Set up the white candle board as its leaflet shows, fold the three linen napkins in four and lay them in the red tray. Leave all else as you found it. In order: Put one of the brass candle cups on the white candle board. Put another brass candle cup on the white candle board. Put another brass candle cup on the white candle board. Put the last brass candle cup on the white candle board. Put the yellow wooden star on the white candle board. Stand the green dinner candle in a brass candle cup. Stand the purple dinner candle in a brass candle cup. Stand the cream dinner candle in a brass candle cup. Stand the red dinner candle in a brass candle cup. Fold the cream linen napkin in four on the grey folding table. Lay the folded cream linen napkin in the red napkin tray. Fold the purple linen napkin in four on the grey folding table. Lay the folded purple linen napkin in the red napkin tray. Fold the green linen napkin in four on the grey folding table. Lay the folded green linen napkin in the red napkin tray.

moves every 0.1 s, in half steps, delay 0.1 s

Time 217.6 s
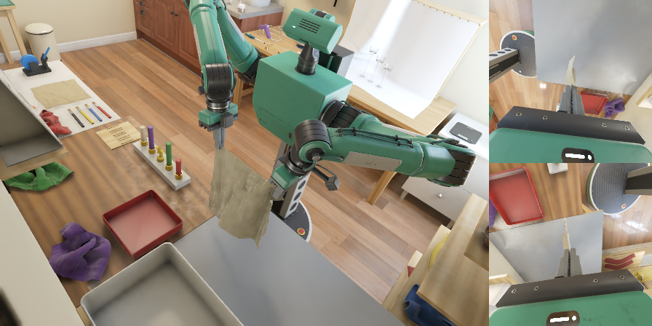C542 R503649427512598488571500570002e476571523 L545649385488599512429500430002e643606388

R558522524 L558520524
R558522522 L558522524
R557524522 L557524520500500500500e555536512
R553530520 L555530518e551536514
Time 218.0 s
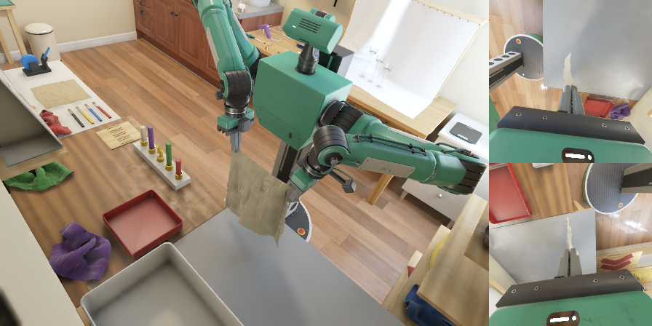C542 R518655432512598488571500570002e482568522 L560655390488599512429500430002e659616390

R541542515504502496500 L541542515504500496500
R525552508507502492500 L523552508507498492500
R502558496507500490500 L502558494509498491500
R485558487507500490500 L485558487509500493500
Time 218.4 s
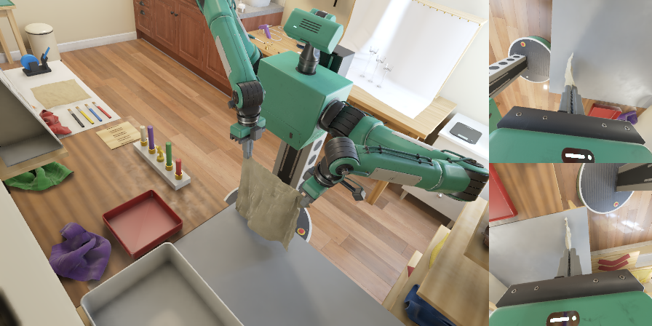C542 R526663434515598490571496570002e483570518 L567663392490598515429503430002e664621391

R474552478506500494500e481542460 L474552478504500494500
R470544474504500496500e487540463 L470544472502500496500
R468540470 L468540470502500498500
R466540467502500498500 L466540467502500498500e455506479
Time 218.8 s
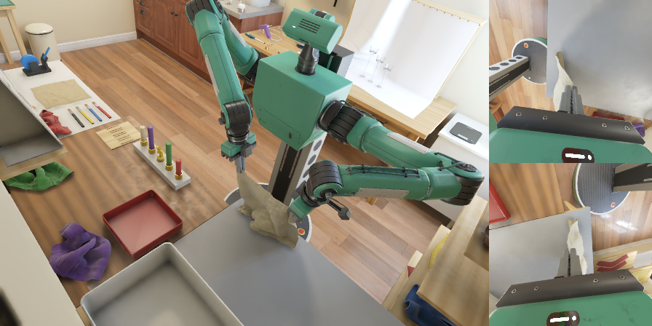C542 R520675429520598495571489570002e479579510 L562676387495598520429511430002e657621388

R462540467502500498500 L464538467
R462540467502500498500 L464540467502500498500
R464538467502500496500 L464538467502500498500
R464538467 L464538467500500496500
